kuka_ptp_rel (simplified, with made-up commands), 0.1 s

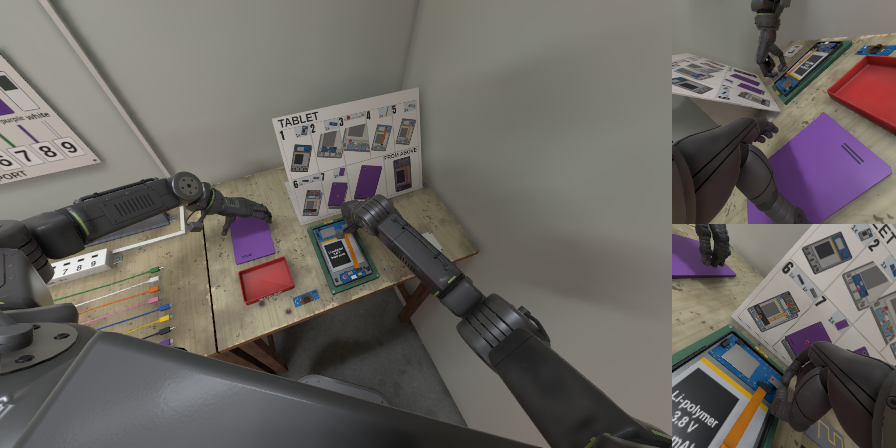R joints 39 5 -57 74 20 -56 22, 551 80 30, 4 2 -100, 83 55 5, 0, tips 15 31 90, 15 48 91, 5 38 53, -8 35 47, -18 34 43. L joints 40 67 -65 84 111 -43 -62, 474 351 37, -2 -2 -100, -55 83 0, 81, tips 12 24 96, 18 -102 96, 3 -103 97, -10 -103 94, -24 -99 77. Torso joints 781. Base. Head 13 54. Camera 124 19 641, 57 13 -81, 22 -97 0

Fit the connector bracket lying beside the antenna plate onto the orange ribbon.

R: PTP_REL {A1 -0.20, A2 0.01, A3 -0.05, A4 -0.04, A5 -0.18, A6 0.18, A7 0.06}
R: GRIP(0.4)
